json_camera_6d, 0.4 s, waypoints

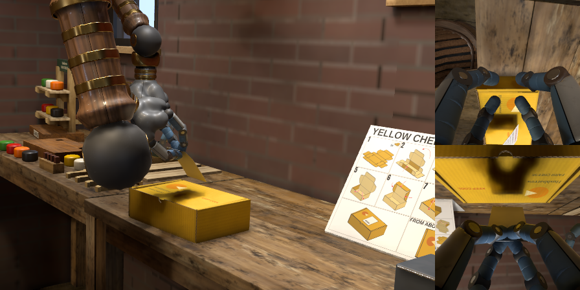R -101 14 1506, 55 54 64, -14 -69 71, 3, tips 0 -12 176, 11 0 176, 0 11 177, -10 0 177. L -201 1 1672, -4 99 16, 4 -16 99, 43, tips 0 32 179, 32 0 179, 0 -31 179, -32 0 179. Base. Camera 452, 4 -99 -16
{"right": {"position": [-0.101, 0.014, 1.506], "rotation": [-0.824, 0.480, 0.302, -0.141, -0.690, 0.710], "gripper": 0.003, "thumb": [0.000, -0.012, 0.176], "index": [0.011, 0.000, 0.176], "middle": [0.000, 0.011, 0.177], "ring": [-0.010, 0.000, 0.177]}, "left": {"position": [-0.201, 0.001, 1.672], "rotation": [-0.999, -0.043, 0.031, 0.037, -0.156, 0.987], "gripper": 0.043, "thumb": [0.000, 0.032, 0.179], "index": [0.032, 0.000, 0.179], "middle": [0.000, -0.031, 0.179], "ring": [-0.032, 0.000, 0.179]}, "base": [0.000, 0.000, 0.000]}

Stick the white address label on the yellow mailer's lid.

{"right": {"position": [-0.093, 0.049, 1.520], "rotation": [-0.824, 0.480, 0.301, -0.141, -0.689, 0.711], "gripper": 0.000, "thumb": [0.000, -0.007, 0.173], "index": [0.003, 0.002, 0.172], "middle": [0.000, 0.000, 0.170], "ring": [0.001, 0.000, 0.170]}, "left": {"position": [-0.151, 0.025, 1.657], "rotation": [-0.999, -0.043, 0.031, 0.037, -0.156, 0.987], "gripper": 0.044, "thumb": [0.000, 0.032, 0.178], "index": [0.032, 0.000, 0.179], "middle": [0.000, -0.032, 0.179], "ring": [-0.032, 0.000, 0.179]}, "base": [0.000, 0.000, 0.000]}
